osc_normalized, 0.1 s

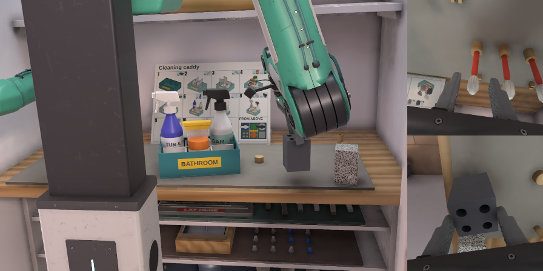R 353 -355 933, 5 -21 -98, 98 20 0, 59. L 504 231 944, 43 -3 -90, 6 100 0, 40. Base. Camera -858 -316 1287, 95 16 -28, 15 -99 -5

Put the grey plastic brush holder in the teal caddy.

[0.003, 0.127, 0.056, -0.001, -0.003, 0.137, 0.10, 0.000, 0.000, 0.000, 0.000, 0.000, 0.000, 0.28, 0.000, 0.000, 0.000]
